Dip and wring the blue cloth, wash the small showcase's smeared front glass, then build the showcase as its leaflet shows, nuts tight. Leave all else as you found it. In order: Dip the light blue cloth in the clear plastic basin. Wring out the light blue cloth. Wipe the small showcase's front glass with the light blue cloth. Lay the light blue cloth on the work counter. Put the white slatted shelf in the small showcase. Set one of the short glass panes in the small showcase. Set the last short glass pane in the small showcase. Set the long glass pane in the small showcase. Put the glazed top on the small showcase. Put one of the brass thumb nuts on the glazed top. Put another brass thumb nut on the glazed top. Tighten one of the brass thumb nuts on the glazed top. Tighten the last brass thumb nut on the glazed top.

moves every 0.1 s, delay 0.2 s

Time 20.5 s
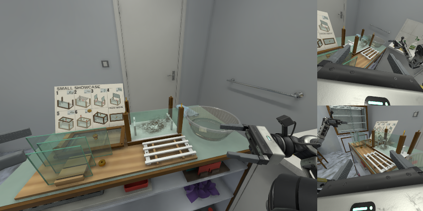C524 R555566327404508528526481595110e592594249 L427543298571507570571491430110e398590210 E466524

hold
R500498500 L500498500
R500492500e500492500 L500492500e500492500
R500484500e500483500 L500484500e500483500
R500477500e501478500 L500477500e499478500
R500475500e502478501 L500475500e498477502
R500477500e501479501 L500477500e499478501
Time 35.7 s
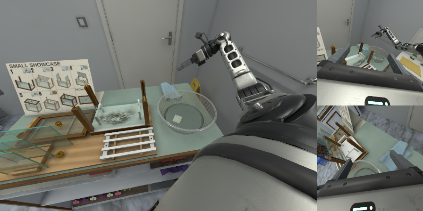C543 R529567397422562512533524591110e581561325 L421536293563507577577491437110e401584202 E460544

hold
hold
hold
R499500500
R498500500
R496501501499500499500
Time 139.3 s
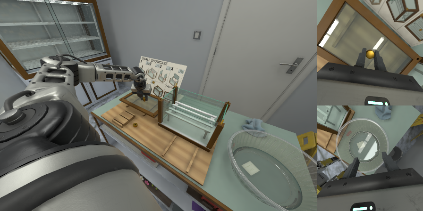C539 R619565290494595530598500520067e612528204 L475606402506594533599500483023e422534335 E547539

L501449501
L501449500
L501450499
L506455497
L512463493
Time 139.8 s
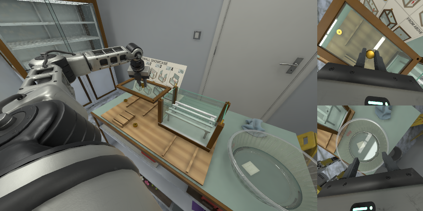C539 R619565290494595530598500520067e612528204 L475580402506594533599500483023e420533333 E547539

L523476486
L533489479e512490506
L540496475e515489508
L541497473e516490508
L540498472e519491509
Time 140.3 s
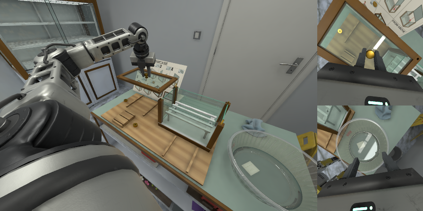C539 R619565290494595530598500520067e612528204 L484565396506594534599500484023e424529336 E547539

L540498473e521489509
L540498473
L541498473
L541498474
L540498474
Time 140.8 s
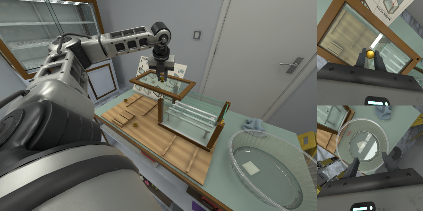C539 R619565290494595530598500520067e612527204 L506564382506594534599500484023e435523341 E547539

L540498473
L540498473e535488504
L540498473e536487502
L538498475e536491501
L529503480e528496500
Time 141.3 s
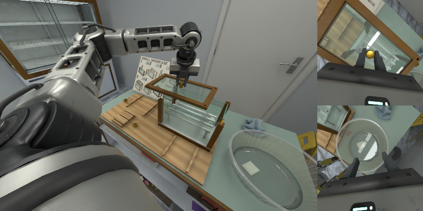C539 R619565290494595530598500520067e612527204 L528564368506594534599500483023e453517345 E547539

L518508488e516500500
L508506494e507501500
L502501498e502500500
Le499499500
hold
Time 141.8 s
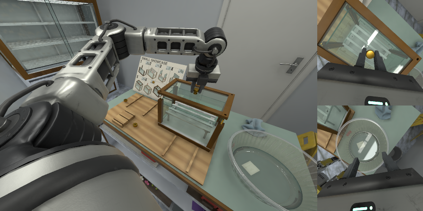C539 R619565290494595530598500520067e612527204 L541567359506594534599500483023e466515345 E547539

hold
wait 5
L499497500
hold
hold
L500498499
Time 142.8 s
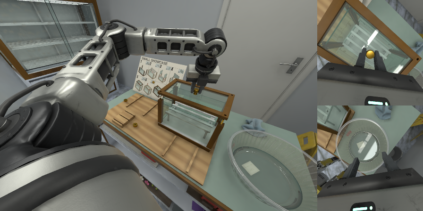C539 R619565290494595530598500520067e612528204 L541567359506594534599500483023e466516345 E547539

hold
L500500499
L501502499
L501503499
L501503499
L500501499
hold
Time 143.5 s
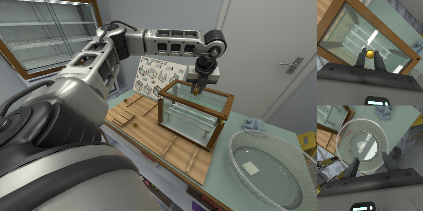C539 R619565290494595530598500520067e612528204 L541568359506594534599500483023e466516345 E547539

hold
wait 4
L500499500500499500500
L500500500
L500501499
L500502499
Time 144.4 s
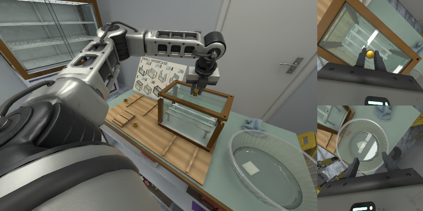C539 R619565290494595530598500520067e612528204 L541569359506594534599500484023e466516345 E547539

L500503499
L500503499
L500505499
L499508499
L499510500
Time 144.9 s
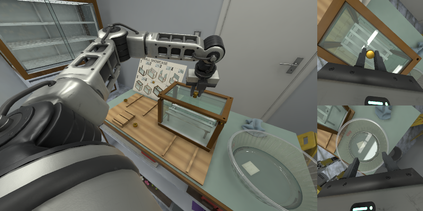C539 R619565290494595530598500520067e612528204 L542572359506594534599500484023e466517345 E547539

L500508500
L500504499
hold
hold
L500502499499500500521
hold
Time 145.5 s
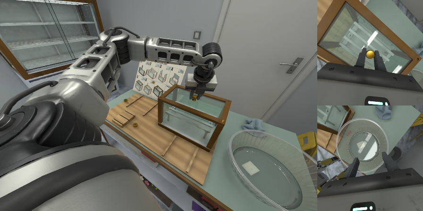C538 R619565290494595530598500520067e612528204 L541576359506594534599500484023e466519346 E547539

hold
hold
hold
hold
L498492500
L496476501
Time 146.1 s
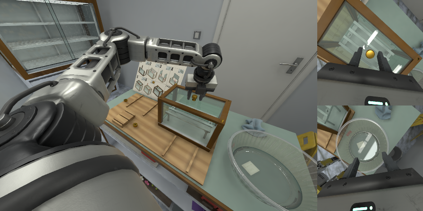C538 R619565290494595530598500520067e612528204 L541576359506594533599499484044e466519346 E547539

L486471500498500500500
L470481500496499501500
L456493500494498501500
L450498500493498501500e453505495
L448501500492498501500
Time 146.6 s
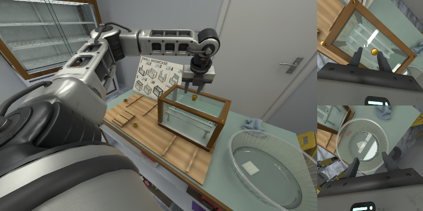C538 R619565290494595530598500520067e612528204 L535567359505595530599500484044e460517346 E547539

L449503499492498501500
L450506499493499502500
L452511500493499502500
L456517500494499501500
L460523499495499501500
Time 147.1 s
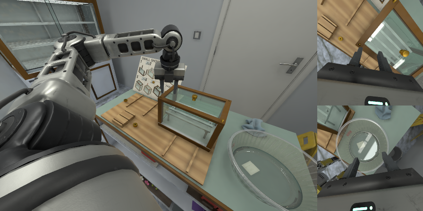C538 R619565290494595530598500520067e612527204 L508568359503598518599499488044e435523341 E547539

L463529500495499502500
L466534500496499501500
L469539500496499501500
L470542499497499501500
L471543500497499501500
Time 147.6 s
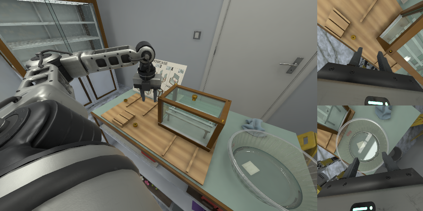C538 R619565290494595530598500520067e612527204 L486581358502600508599499490044e417533332 E547539

L471543500497499500500
L471543500497499500500e486508484
L471543500497499500500e489507487
L478533500498499500500e494504492
L489516499
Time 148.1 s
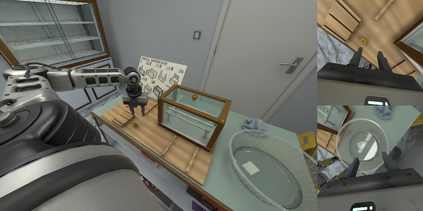C538 R619565290494595530598500520067e612527204 L470604358500600502600500491044e408538323 E547539

L498503500500500500500
hold
hold
hold
hold
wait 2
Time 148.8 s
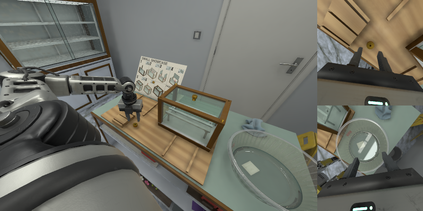C538 R619565290494595530598500520067e612527204 L464613358500600500600500492044e406539320 E547539

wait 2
L501501500
hold
L500500500
hold
L500502500
L500511502
L499520503
L499521503
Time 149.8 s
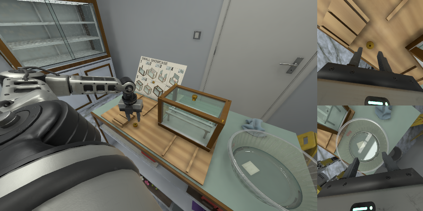C538 R619565290494595530598500520067e612527204 L465614358500600500600500492044e406539321 E547539

L500518502500501500500
L501516501
L500515500
L500509500
hold
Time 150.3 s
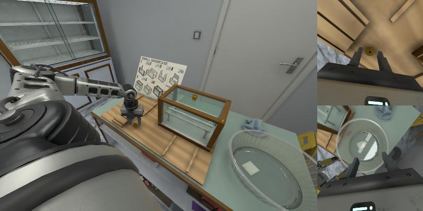C538 R619565290494595530598500520067e612527204 L465624359500600499600500491044e409538325 E547539

L500500500
L500500499500500500460
L500500500500500500460
L500500500500500500474
hold
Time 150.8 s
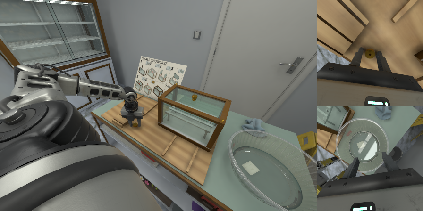C538 R619565290494595530598500520067e612527204 L465626359500600500600500491027e410538325 E547539

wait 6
L501485500
L504470498
L515463494
L527463490
L534463487
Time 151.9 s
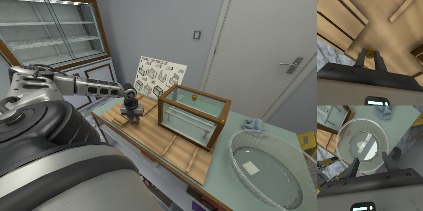C538 R619565290494595530598500520067e612527204 L465620359500600500600500491026e408538323 E547539

L536463486
L536463485
L536463485
L536464486
L536464486
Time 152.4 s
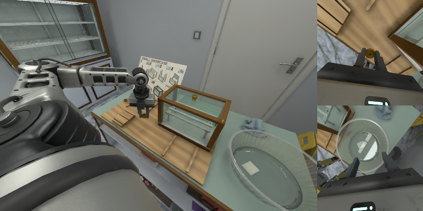C538 R619565290494595530598500520067e612527204 L482600352500600500600500491026e414536329 E547539

L536463486
L537463486
L537464486e535478515
L537466485
L538471485
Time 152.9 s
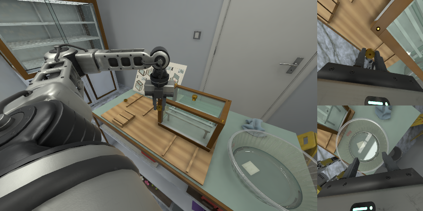C538 R619565290494595530598500520067e612527204 L502580345500600500600500491026e430528339 E547539

L541477484
L545485482
L547492481
L549498481e549487500
L550500480e551488496
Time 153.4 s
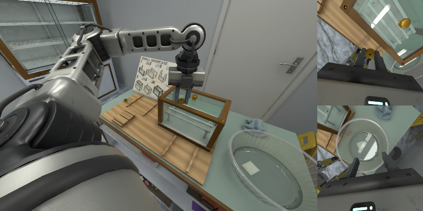C538 R619565290494595530598500520067e612527204 L524565336500600500600500491026e452517345 E547539

L550500480e551492493
L548501481e549495490
L541504484
L531506488
L517505494
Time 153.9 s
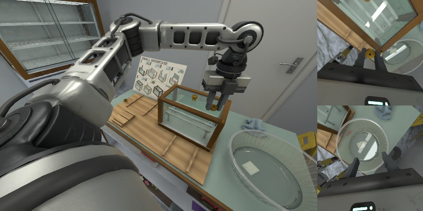C538 R619565290494595530598500520067e612527204 L550565325499600499600501491026e480512342 E547539

L505502498
hold
hold
hold
hold
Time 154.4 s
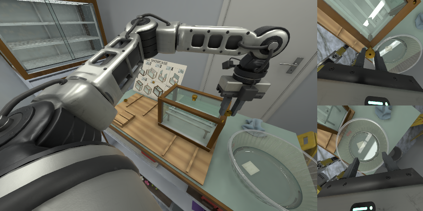C538 R619565290494595530598500520067e612527204 L558567322500600499600500491026e488513340 E547539

hold
L500506501
L500512501
L500514500
L500512500
L500509500
L500507500
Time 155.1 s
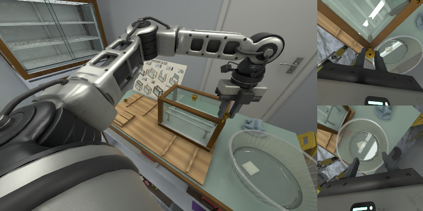C538 R619565290494595530598500520067e612527204 L559571322500600499600500491026e488514340 E547539

L500507500
L500506500
L500503500
L500501500
hold
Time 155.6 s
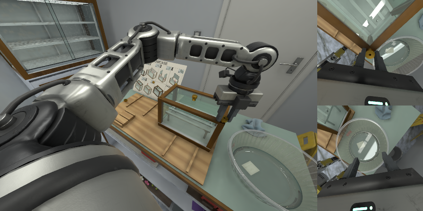C538 R619565290494595530598500520067e612527204 L559575322500600500600500491025e489516341 E547539

hold
L500501500500500500519
hold
hold
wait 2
L500500500
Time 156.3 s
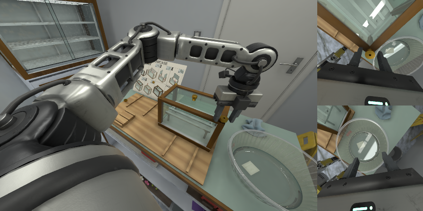C538 R619565290494595530598500520067e612527204 L559575322500600500600500491044e489516341 E547539

L498492502500499500500
L495477504
R497499502500496499497 L485473512501497500500
R491499504499488498500 L471484523503495500500
R486498507498483498500 L461495531504493501500
R485498508498482498500 L457500535504492501500
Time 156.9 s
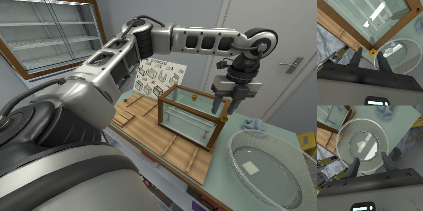C538 R618565291493595530597499525064e612527204 L554567326500600501600500494044e485513341 E547539

R486498506498482498496 L456500535504492501500e455503506
R486498506499481498500 L456500535504492501500e456503503
R486497507499481498500 L456500534504492501500e458504500
R486498507498482497500 L457500534504492501500
R486498506498482497496 L457500535504492501500
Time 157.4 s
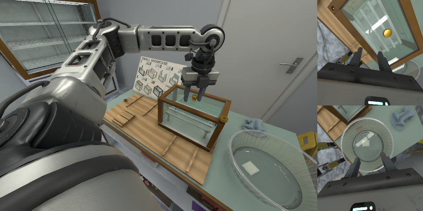C538 R610564294488596523582497557060e610527211 L531567344498600508600501509044e462515345 E547539

R487498506498482498500 L456500535504492501500
R487498506498481498500 L456500535504492501500
R486498507499481498500 L456500534504492502500
R486498507499482498495 L457501534504492502500
R487498506498482497500 L458503534504492501500
